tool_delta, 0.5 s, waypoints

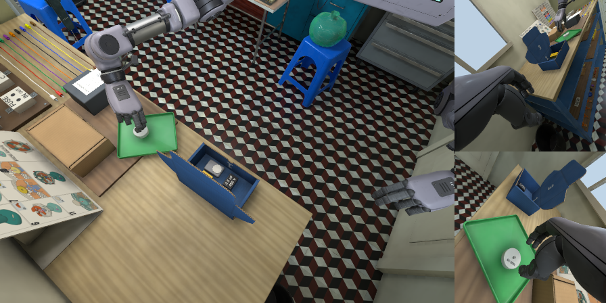R -267 615 411, -16 98 -13, 62 0 -78, 48, tips 15 16 124, 23 78 126, 5 78 125, -11 40 66, -27 38 59. L 443 532 148, -25 97 -6, 94 25 23, 45, tips 15 -17 124, 23 -77 125, 5 -77 125, -11 -40 66, -27 -38 59. Base. Camera 1506, 5 89 45, 100 -6 0

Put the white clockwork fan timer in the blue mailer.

R513497558500500500518t500491500i501509500m500509500r500500500l500500500 L500500500500500500501t500500500i500499500m500499500r500499499l500500500 B500500500
